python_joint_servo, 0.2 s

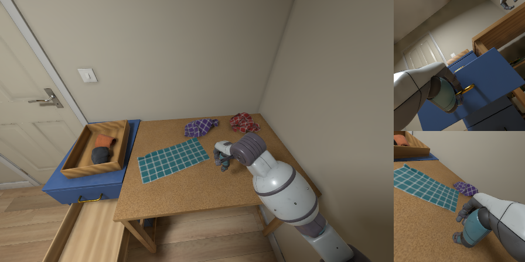R joints 29 31 -22 129 21 -91 28, 573 -164 932, 0 0 -100, 99 16 0, 31, tips 21 33 153, 30 84 155, 6 84 154. L joints -21 31 -6 62 26 66 10, 218 524 548, 81 0 -58, -58 0 -81, 5, tips 23 -51 149, 30 -76 154, 6 -77 154. Torso joints 524. Base. Head -6 41. Camera 167 -9 1506, 75 -8 -66, -10 -99 0
right.servo_j([0.511, 0.540, -0.376, 2.255, 0.371, -1.592, 0.481])
right.gripper.move(0.031)
right.move_thumb(0.021, 0.033, 0.153)
right.move_index(0.030, 0.084, 0.155)
right.move_middle(0.006, 0.084, 0.154)
left.servo_j([-0.373, 0.539, -0.096, 1.083, 0.447, 1.159, 0.182])
left.gripper.move(0.005)
left.move_thumb(0.023, -0.051, 0.149)
left.move_index(0.030, -0.076, 0.154)
left.move_middle(0.006, -0.077, 0.154)
torso.move(0.524)
base.move(0.000, 0.000, 0.000)
head.move(-0.101, 0.720)

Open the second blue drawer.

right.servo_j([0.512, 0.540, -0.376, 2.257, 0.371, -1.594, 0.481])
left.servo_j([-0.385, 0.536, -0.095, 1.077, 0.446, 1.175, 0.185])
left.gripper.move(0.000)
left.move_thumb(0.024, -0.062, 0.145)
left.move_index(0.029, -0.062, 0.149)
left.move_middle(0.006, -0.069, 0.151)
